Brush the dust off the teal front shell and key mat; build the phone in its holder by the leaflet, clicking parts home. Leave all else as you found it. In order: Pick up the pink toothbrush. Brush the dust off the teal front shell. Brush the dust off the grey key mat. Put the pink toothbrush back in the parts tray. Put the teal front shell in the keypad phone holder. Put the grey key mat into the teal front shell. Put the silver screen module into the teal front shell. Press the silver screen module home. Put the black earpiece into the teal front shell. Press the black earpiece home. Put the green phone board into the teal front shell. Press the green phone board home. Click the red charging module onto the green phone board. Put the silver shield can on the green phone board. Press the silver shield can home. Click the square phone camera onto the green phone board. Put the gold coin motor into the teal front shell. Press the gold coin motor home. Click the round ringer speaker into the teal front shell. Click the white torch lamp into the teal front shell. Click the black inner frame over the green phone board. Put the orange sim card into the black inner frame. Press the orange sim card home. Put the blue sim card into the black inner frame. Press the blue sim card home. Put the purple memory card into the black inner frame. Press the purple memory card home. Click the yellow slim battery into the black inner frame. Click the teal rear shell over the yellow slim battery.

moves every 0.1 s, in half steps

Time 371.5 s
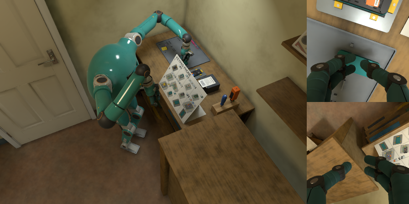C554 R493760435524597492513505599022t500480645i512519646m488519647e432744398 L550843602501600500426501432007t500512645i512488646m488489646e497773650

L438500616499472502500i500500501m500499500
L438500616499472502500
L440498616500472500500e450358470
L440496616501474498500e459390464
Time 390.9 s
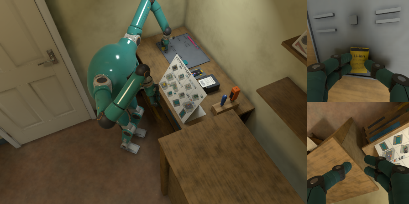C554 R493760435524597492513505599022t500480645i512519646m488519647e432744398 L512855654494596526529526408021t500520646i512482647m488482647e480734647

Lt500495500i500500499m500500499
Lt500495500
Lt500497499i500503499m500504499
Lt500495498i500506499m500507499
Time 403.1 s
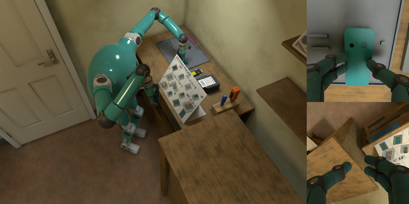C554 R493760435524597492513505599022t500480645i512519646m488519647e432744398 L545850606500600500538500408033t500524645i512474646m488474647e492768653

L500496500
hold
hold
hold
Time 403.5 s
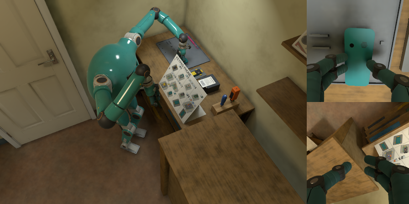C554 R493760435524597492513505599022t500480645i512519646m488519647e432744398 L545849606500600500538500408033t500524645i512474646m488474647e492767653

L511486486
L525474470500498500500
L544476449500496500500
L560486431502494501500
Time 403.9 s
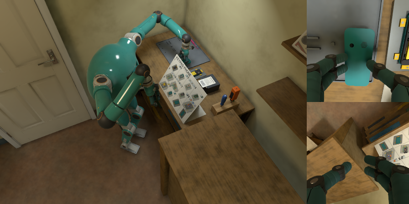C554 R492760435524597492513505599022t500480645i512519646m488519647e432744398 L552845598500600500540500408033t500524645i512474646m488474647e496774651

L568494422502494501500
L569498420501494498500
L566504421501494498500
L561508425501494498500
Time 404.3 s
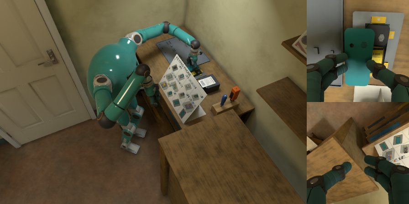C554 R493760435524597492513505599022t500480645i512519646m488519647e432744398 L567844581500600500545501411033t500524645i512474646m488474647e512788635

L543516447
L525522470
L511516490
hold
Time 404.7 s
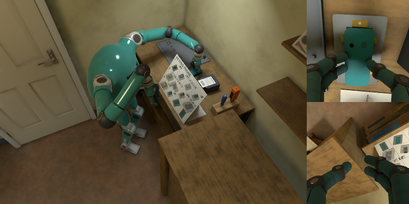C554 R493760435524597492513505599022t500480645i512519646m488519647e432744398 L572848575500600501546501411033t500524645i512474646m488474647e518792627

hold
hold
L500504500
L500506500498498499500
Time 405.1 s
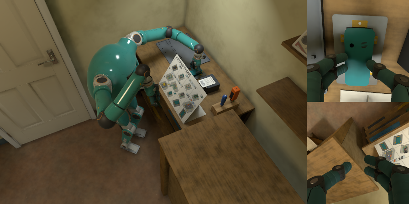C554 R493760435524597492513505599022t500480645i512519646m488519647e432744398 L572848575501600500546500411033t500524645i512474646m488474647e518792627

L498508499
L500508500
L500508500
L500506500
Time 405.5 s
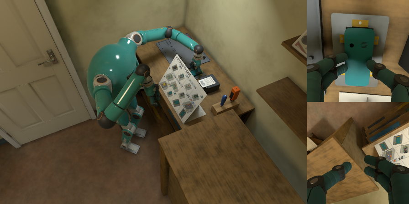C554 R493760435524597492513505599022t500480645i512519646m488519647e432744398 L572850575501600500546499411033t500524645i512474646m488474647e517793627

L500504500
L500504500
L498504499
L500506500
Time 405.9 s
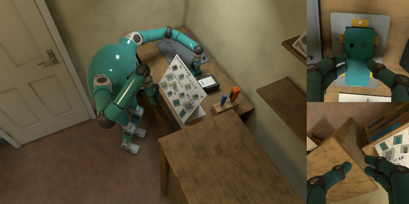C554 R493760435524597492513505599022t500480645i512519646m488519647e432744398 L572851575501600500546499411033t500524645i512474646m488474647e517793627

L500508500
L500512500
L500518500
L499522502
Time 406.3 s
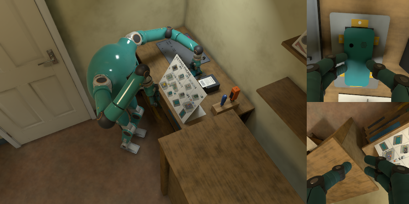C554 R492760435524597492513505599022t500480645i512519646m488519647e431744398 L572851575501600500546499411033t500523645i512473646m488473646e517793627

L499524502
L499524502
hold
hold
L499516502
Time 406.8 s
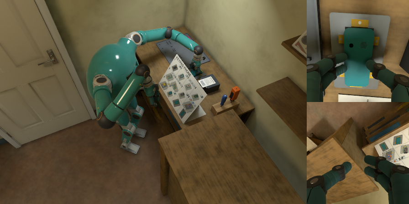C554 R492760434524597492513505599022t500480645i512519646m488519647e432744398 L572851575501600500546499411033t500523645i512473646m488473646e517794627

L499508502
L499504502
L499500502
Lt500497500i500502500m500505500
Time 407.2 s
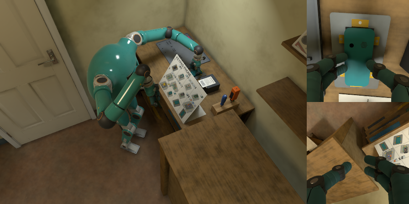C554 R493760435524597492513505599022t500480645i512519646m488519647e432744398 L572851575501600500546500411033t500524645i512474646m488474646e517793627

L500500500t500501500i500501500m500502500
L500494500t500504500i500499500m500499500
L500488500t500505500
L501478498
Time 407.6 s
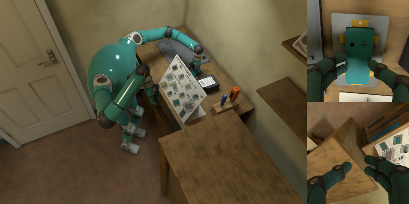C554 R493760435524597492513505599022t500480645i512519646m488519647e432744398 L572849575501600500546499411037t500528646i512473646m488473646e517793627

L500476500t500502500
L500480500
L502488501
hold
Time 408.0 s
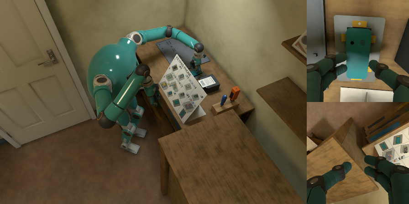C554 R493760435524597492513505599022t500480645i512519646m488519647e432744398 L572845575501600500546499411039t500529646i512473646m488473646e518791627

L500500500
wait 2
L500480500t500504500i500496500m500495500
L497456501t500513500i500487500m500487500
L488434504t500520500i500480500m500480500
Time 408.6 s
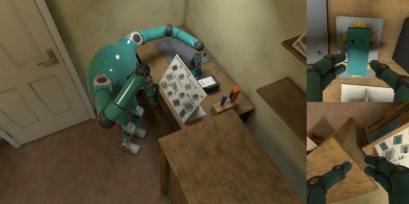C554 R493760435524597492513505599022t500480645i512519646m488519647e432744398 L572840575501600500546499411047t500533646i512469646m488469647e518788628

L479422508
L468418514
L458424517
L449430519
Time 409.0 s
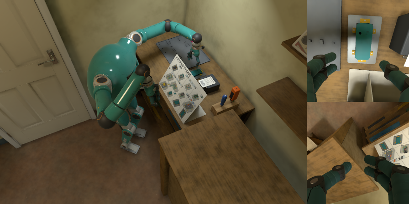C554 R493760435524597492513505599022t500480645i512519646m488519647e432744398 L565823578502600500546499411079t500549646i512453646m488453647e515780633

L446434521e471444536
L449444519e471444534
L458454517e473456526
L470466512
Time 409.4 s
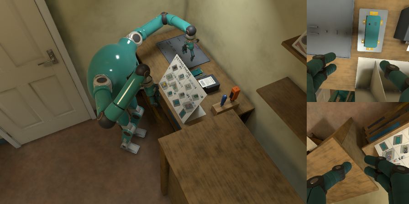C554 R493760435524597492513505599022t500480645i512519646m488519647e432744398 L553811582502600500546500411079t500549646i512453646m488453647e509769640

L482476508499498502500
L489492503
hold
hold
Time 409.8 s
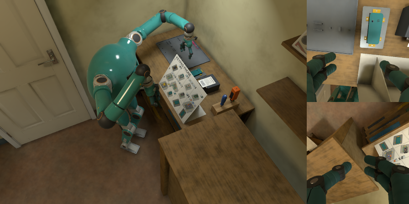C554 R493760435524597492513505599022t500480645i512519646m488519647e431744398 L551808583501600500547499412079t500549646i512453646m488453647e507767642

hold
hold
hold
hold
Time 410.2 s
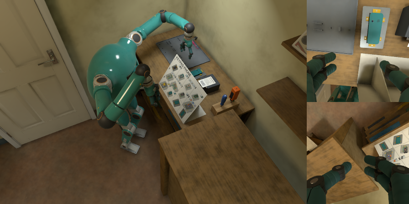C554 R493760435524597492513505599022t500480645i512519646m488519647e431744398 L551808583501600500547500412079t500549646i512453646m488453647e507767642

hold
hold
hold
hold
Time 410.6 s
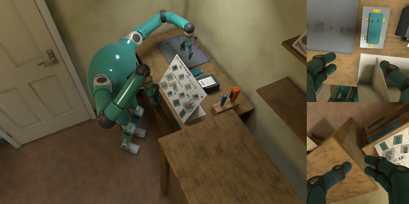C554 R493760435524597492513505599022t500480645i512519646m488519647e431744398 L551808583501600500547500412079t500549646i512453646m488453647e507767642

done
